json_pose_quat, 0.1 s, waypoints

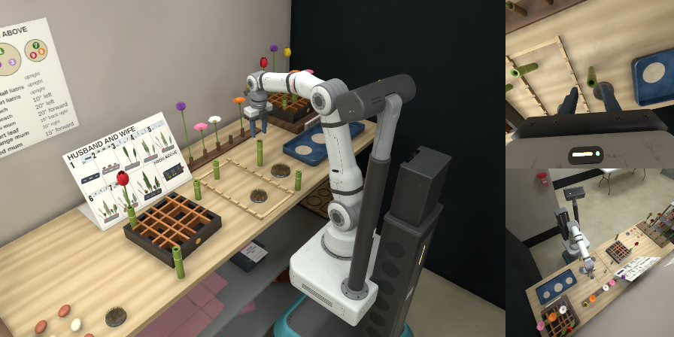R 553 -89 169, 0 1 -100, -22 -98 -1, 44. Base. Camera -425 988 1034, 56 -59 -58, -74 -67 -2
{"arm": {"position": [0.553, -0.089, 0.169], "rotation": [0.003, -0.994, 0.109, 0.000], "gripper": 0.044}, "base": [0.000, 0.000, 0.000]}

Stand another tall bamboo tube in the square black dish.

{"arm": {"position": [0.554, -0.095, 0.160], "rotation": [0.002, -0.992, 0.127, -0.005]}}
